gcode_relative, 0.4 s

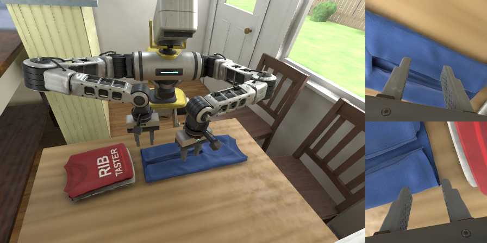R 338 -121 855, 3 3 -100, 1 -100 -3, 41. L 440 32 877, -5 0 -100, 31 -95 -1, 42. Base. Camera 857 -126 1395, -74 21 -64, 20 98 9

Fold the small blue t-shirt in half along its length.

T1 G91 G1 X-0.8 Y-3.0 Z-3.7 A0.5 B0.0 C6.0 S41.2
T2 G91 G1 X7.5 Y-19.3 Z-0.4 A-0.5 B-0.4 C-7.0 S42.2
